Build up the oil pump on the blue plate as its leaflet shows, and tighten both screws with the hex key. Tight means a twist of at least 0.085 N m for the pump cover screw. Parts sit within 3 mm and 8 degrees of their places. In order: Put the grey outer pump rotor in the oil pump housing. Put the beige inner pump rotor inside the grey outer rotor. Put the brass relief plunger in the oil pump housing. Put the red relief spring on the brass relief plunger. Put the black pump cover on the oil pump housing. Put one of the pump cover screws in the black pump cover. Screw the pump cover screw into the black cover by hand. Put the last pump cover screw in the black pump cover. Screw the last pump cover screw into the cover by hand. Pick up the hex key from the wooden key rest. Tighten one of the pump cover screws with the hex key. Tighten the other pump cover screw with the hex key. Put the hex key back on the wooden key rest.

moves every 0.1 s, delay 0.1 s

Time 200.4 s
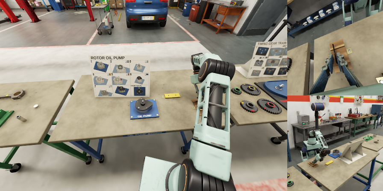C548 R602639364518574436402516490015e566558328 E512548

R495459483499500509515
R496461478499500509500
R496468481498500508500
R498479487498500505500
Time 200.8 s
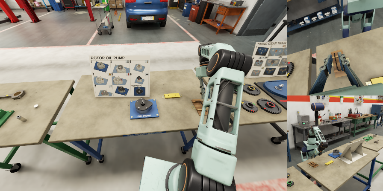C548 R599621357509575435401502489030e567545321 E512548

R499487492
R499494497499500501500
hold
hold
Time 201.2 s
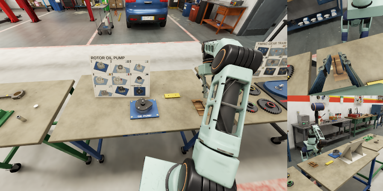C548 R599617354507575434401500489030e568543319 E512548

hold
hold
hold
hold
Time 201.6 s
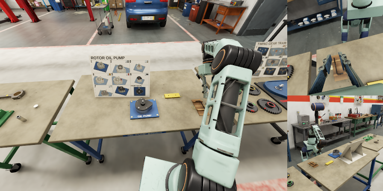C548 R599617354507575434401500489030e568543320 E512548

hold
hold
hold
hold
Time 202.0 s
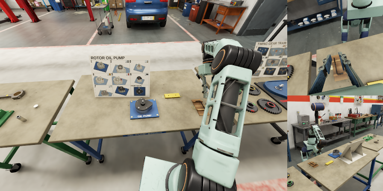C548 R599617354507574434401500489030e568543320 E512548

done
